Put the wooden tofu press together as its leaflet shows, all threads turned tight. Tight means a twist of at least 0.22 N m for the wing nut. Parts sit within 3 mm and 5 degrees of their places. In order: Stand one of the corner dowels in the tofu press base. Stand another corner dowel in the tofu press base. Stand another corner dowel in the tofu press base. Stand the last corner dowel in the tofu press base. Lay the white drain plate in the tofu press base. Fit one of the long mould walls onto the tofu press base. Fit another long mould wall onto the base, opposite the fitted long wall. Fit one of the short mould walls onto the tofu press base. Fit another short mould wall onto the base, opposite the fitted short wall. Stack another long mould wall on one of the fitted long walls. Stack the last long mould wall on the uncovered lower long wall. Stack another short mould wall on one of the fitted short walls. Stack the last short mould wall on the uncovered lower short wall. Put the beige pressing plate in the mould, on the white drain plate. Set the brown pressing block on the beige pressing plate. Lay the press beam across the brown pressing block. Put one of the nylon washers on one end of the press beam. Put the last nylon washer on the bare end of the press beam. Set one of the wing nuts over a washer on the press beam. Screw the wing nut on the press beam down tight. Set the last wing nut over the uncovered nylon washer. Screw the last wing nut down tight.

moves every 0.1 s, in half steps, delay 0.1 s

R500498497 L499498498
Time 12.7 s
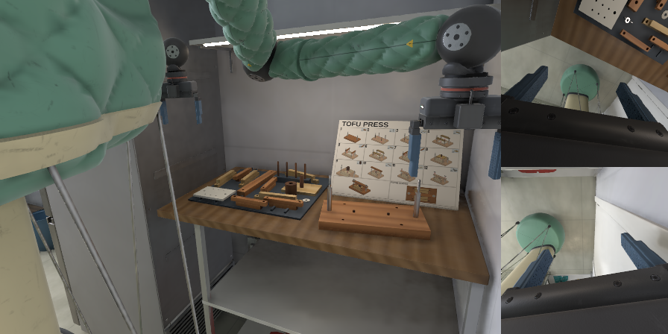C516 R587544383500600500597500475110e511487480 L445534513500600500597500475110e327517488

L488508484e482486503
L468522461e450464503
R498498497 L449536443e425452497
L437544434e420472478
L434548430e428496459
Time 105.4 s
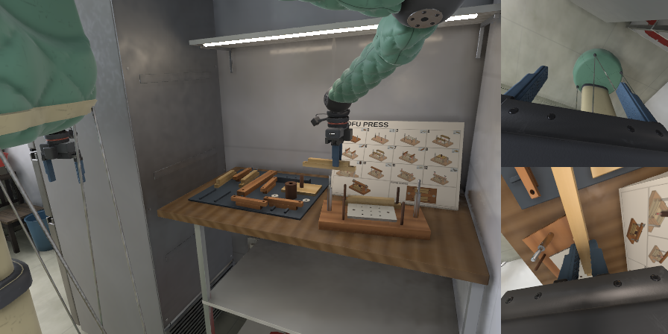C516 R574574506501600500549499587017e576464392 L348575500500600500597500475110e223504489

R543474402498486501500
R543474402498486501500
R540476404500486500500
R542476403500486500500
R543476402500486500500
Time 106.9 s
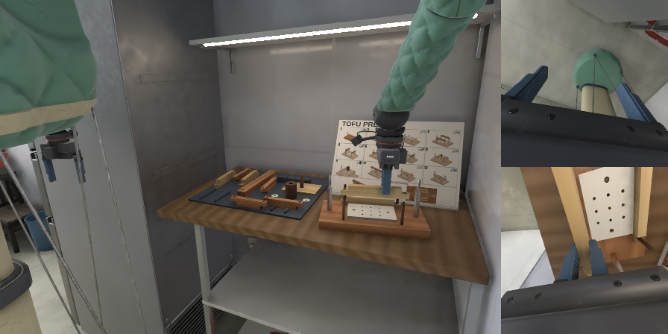C516 R593584464500600500530500595017e575445370 L348575500500600500597500475110e223504490

hold
hold
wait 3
R499498498
R499500498500498503500
R496502498
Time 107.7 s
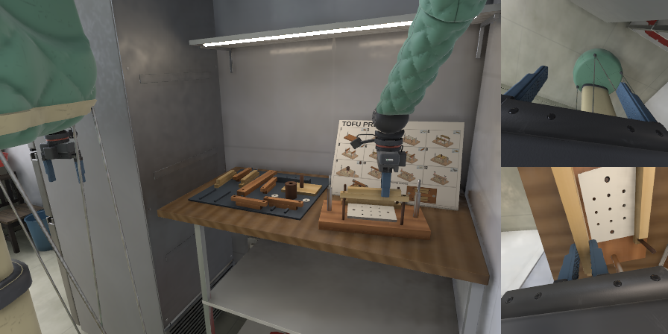C516 R593585464500600500530500595017e575446371 L348575500500600500597500475110e223504489

R496504498500500500500
R497506500
hold
R499498498
hold
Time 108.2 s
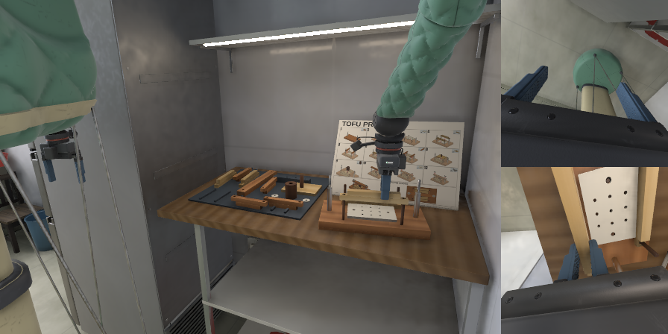C516 R593587464499600500529500596017e575447372 L348575500500600500597500475110e223504489

hold
R498514497
R498532497
R497544500
R498544501
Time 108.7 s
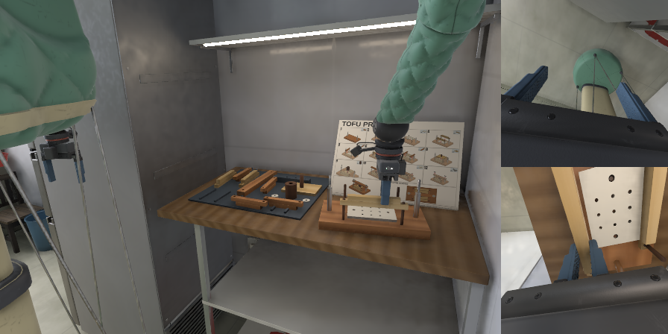C516 R593591464499600500529500596017e575449373 L347575500500600500597500475110e223504489

R497542500
R498540497
R496532498
R496520498
hold
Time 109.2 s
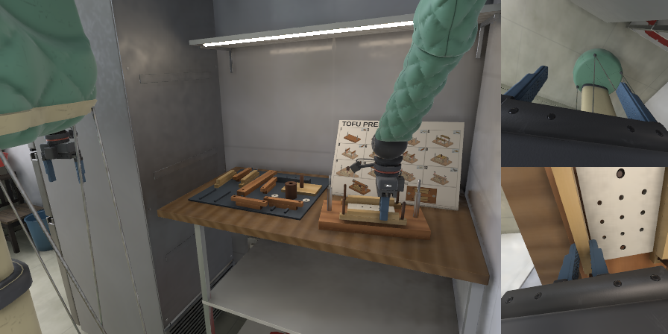C516 R593603464499600500529500596017e575457377 L348575500500600500597500475110e223504489

R499500498
hold
hold
R499500498500500500513
hold
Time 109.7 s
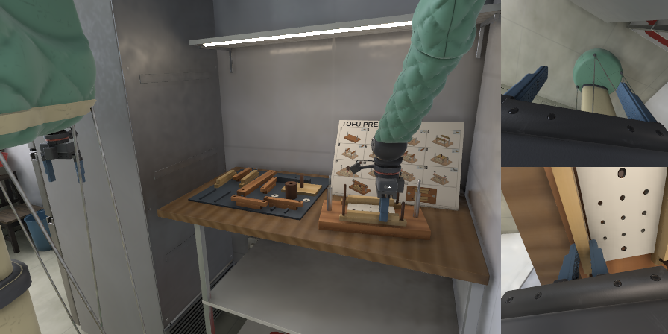C516 R593603464499600500529500596017e575458377 L347575500500600500597500475110e223504490

hold
R497496500
R497488500
R497466500
R497440500
